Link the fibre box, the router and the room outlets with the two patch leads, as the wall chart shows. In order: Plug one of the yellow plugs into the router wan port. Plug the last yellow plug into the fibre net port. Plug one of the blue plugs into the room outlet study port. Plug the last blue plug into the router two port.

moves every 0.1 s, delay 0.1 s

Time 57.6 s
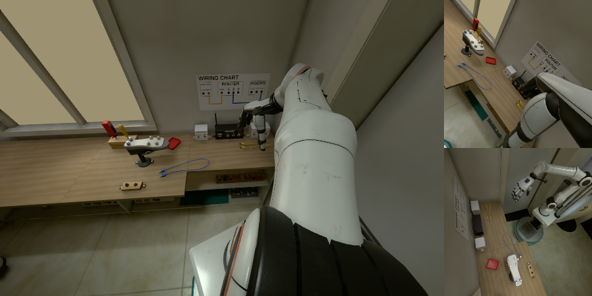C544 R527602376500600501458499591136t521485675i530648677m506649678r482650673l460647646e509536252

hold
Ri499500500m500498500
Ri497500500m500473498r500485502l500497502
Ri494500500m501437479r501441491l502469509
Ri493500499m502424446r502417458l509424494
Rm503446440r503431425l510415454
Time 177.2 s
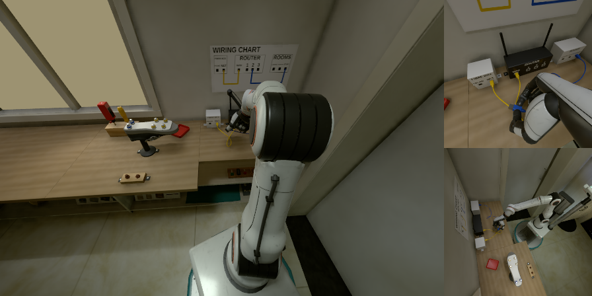C545 R508635426445583504557534575000t525551654i526582656m509564588r485561579l469560572e521536298

R526500514496525490500
R526503513499525489500
R526505513502525488500
R526506512505524488500
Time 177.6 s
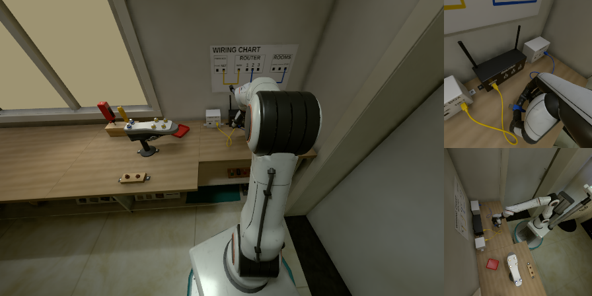C545 R523636433463590521587526543000t525551654i526582656m509564588r485561579l469560572e519537304

R527508513507524487500
R528511513509523487500
R530515514511521487500
R530516514511518489500
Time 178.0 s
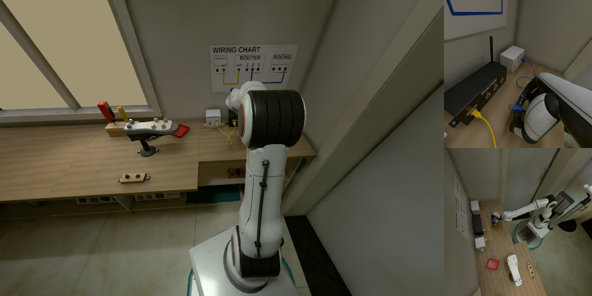C545 R535639439485591538598509516000t525551654i526582656m509564588r485561579l469560572e517539309

R525515512508513492500
R519512508505508495500
R513509505502504497500
R507505502
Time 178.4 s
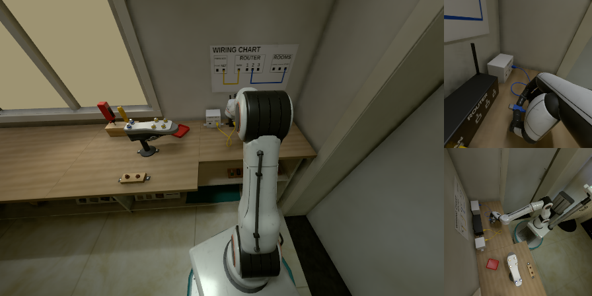C545 R546645445501588548600499500000t525551654i526582656m509564588r485561579l469560572e517543317

Rt502514493i503487493
Rt501509496i502491496m500501499r500501499l500500499
R500499499500501500500t501508496i501492496
R500499499l501500500
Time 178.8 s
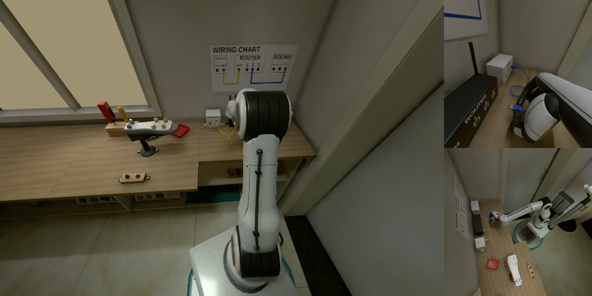C545 R547646445502588548600498499001t525551654i526582657m509565588r485562578l468560571e517544319

Rm500499501
hold
R500501502
R499505507
R498509513
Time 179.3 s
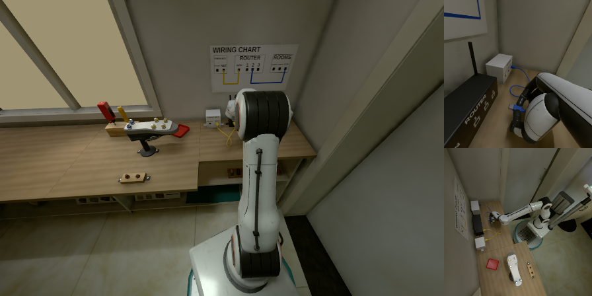C545 R547646446502588548600498499001t525551654i526582656m509564588r485562579l469560571e517545320

R498513519501499499500
R498513522
R498510522t501509496r500500501
R498505518t501511495i502490495
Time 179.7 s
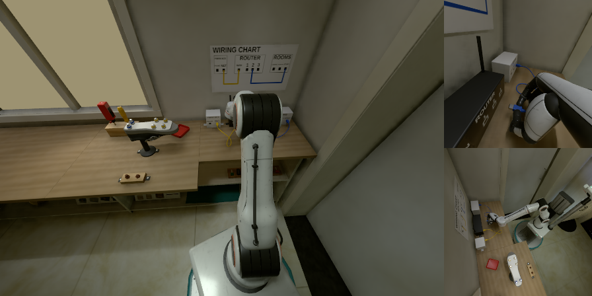C545 R547651453503588548600497499001t525551654i526582656m509564589r485562579l469560571e516550327

R499502513t502513494i503488494
R499499507t502515493i503486492
Rt501510496i501490495r500500499
Rt501508497i500492496
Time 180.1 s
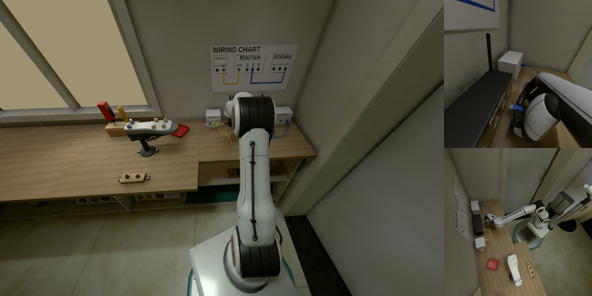C545 R546653460503588548600497499000t525551654i527582657m509564589r486562579l469560572e516554333

hold
hold
R501498501499500500500
R501497504497501500500
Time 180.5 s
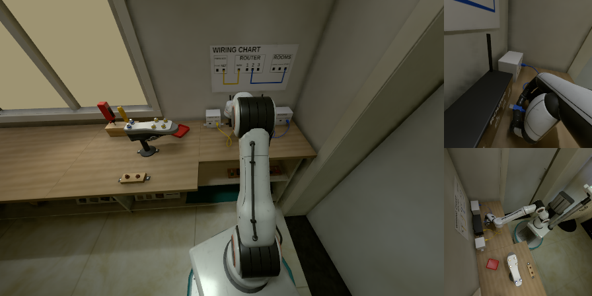C545 R546653460503587549600497500001t525551654i526582657m509564589r486562579l469560571e516554333

R500498505496501501500
R499498505496500501500
R500498503497500500500t502510495i502491495
R500498503t501508496i501492496
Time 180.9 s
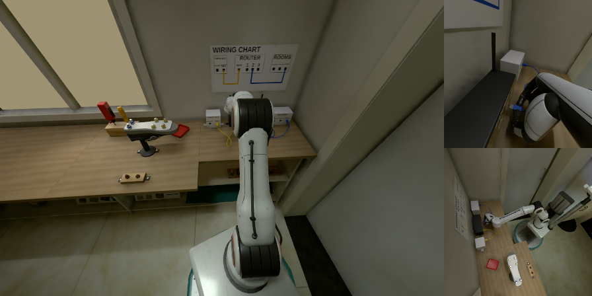C545 R546653462502590544600498499001t525551654i526582657m509564589r486562579l469560571e516556335

R500499503
R500499504
R500499504
R500499504t502509496
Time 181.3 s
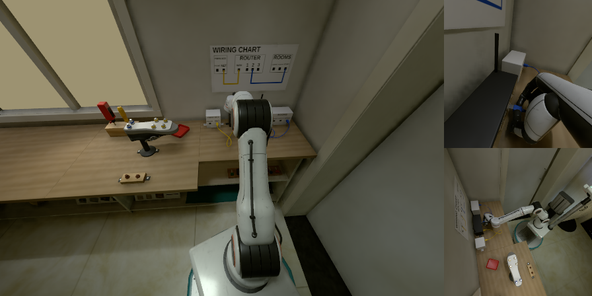C545 R546653464503590543600498499001t525551654i526582656m509564589r486562579l469560571e516558337

R499499504
R499499504t502511496i502490495l500500501
R499499505t502513495i502488494
R500499505t503515493i503486492
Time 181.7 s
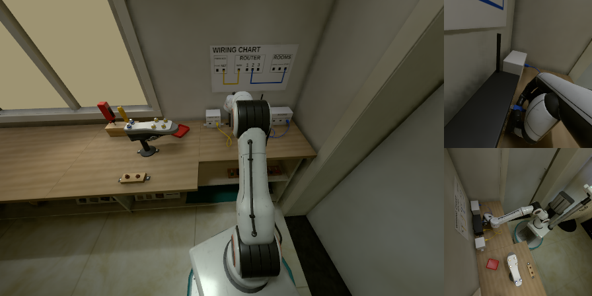C545 R546653465503590543600498499000t524551654i526582656m509564589r486562579l468560572e516559338

R500499498t504517492i504483491l501500500
hold
hold
Ri500483490
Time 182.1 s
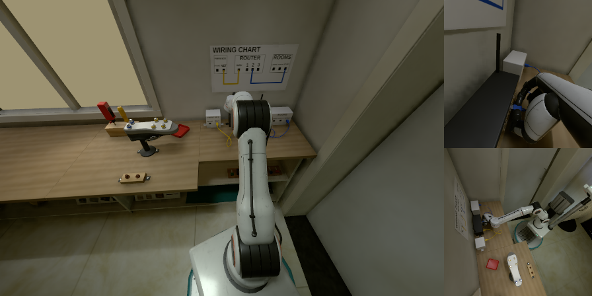C545 R546653465503590543600498499000t525552654i530582657m509564589r486562579l469560572e516558338

hold
hold
R499498500
R499498502499502500500t503512494i500487493
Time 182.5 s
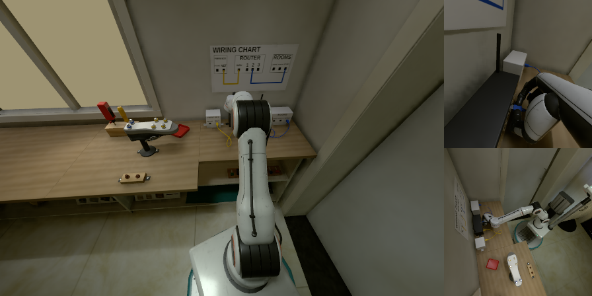C545 R546653465503590543600498499000t525552654i528582657m509564589r486562579l469560572e516558338

R498498504499503500500t503511495i500488494
R497498505499503500500t504513494i501487493
R497499506500502500500t505515493i502485492
R497499507500502499500t505517492i502483490
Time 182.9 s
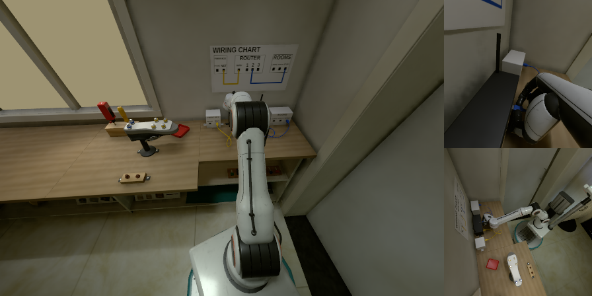C545 R545653466504591542600498494000t524552654i527582657m509564589r486562579l469560572e515560340

R498498507499502499500i502482490
R498498508
R498499508
R498498507
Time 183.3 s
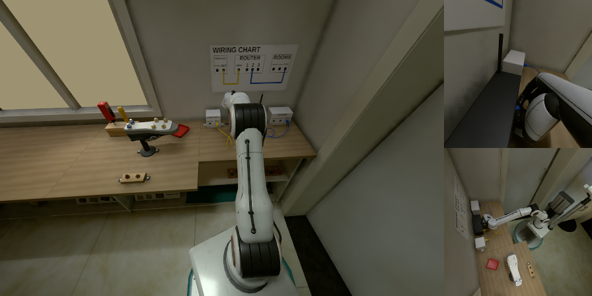C545 R545653467506591541600498492000t523552653i525583657m509564589r486562579l469560572e515563342

R498498507t504517492
R498498508
R498498508
hold
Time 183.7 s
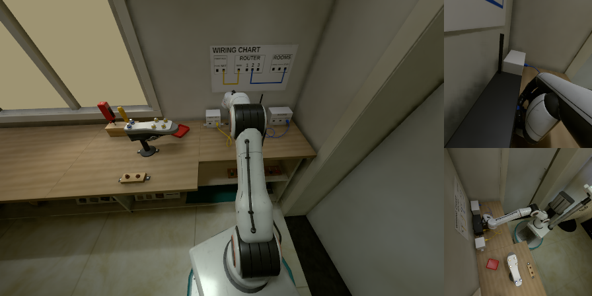C544 R545653468505591541600498492000t521552653i525583657m509564589r486562579l469560572e515564343

hold
R498498503
R498498499
R498498498
hold
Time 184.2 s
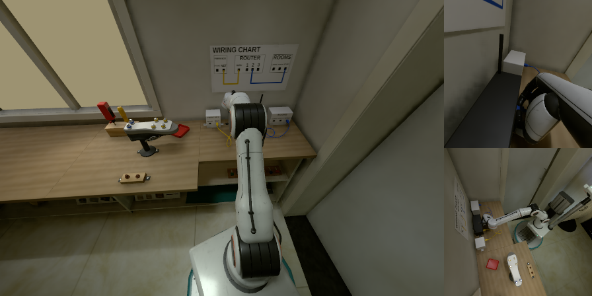C545 R545653467505591541600498492000t522553653i525583657m509564589r486562579l469560572e515563342

hold
R499498498500500500500
hold
hold
R500499499
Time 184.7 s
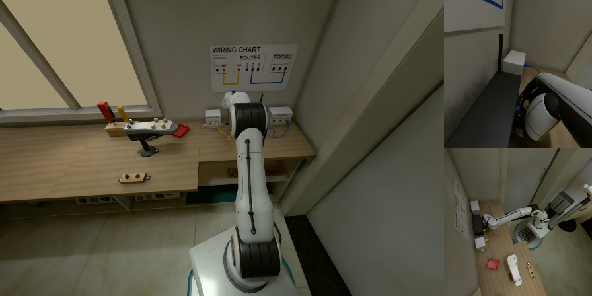C545 R545653467505591541600498492000t522552654i525583657m509564589r486562579l469560572e515563341

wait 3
Rt503515493i503484491
R499498498t501506498i501493497
R499498497t500499500i500501500
hold
Rt500498500i500502500
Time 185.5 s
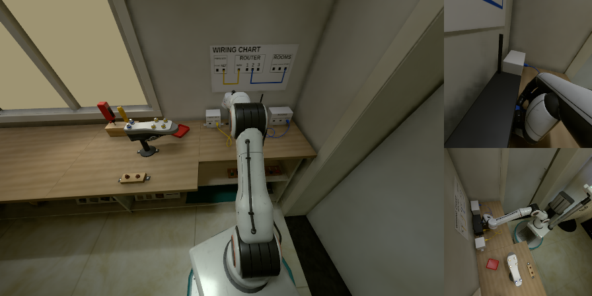C545 R545652467505591541600498492001t522551654i525584658m509564589r486562579l469560572e515562341

Rt500498500i500502500
Rt500495500i499504499m500500501r500500501l500500501
Rt501496500m500499507r500499502l500499502
Rt502497500i500502499m500499508r500497509l501497507
R500499499m500500508r500498505l502495507
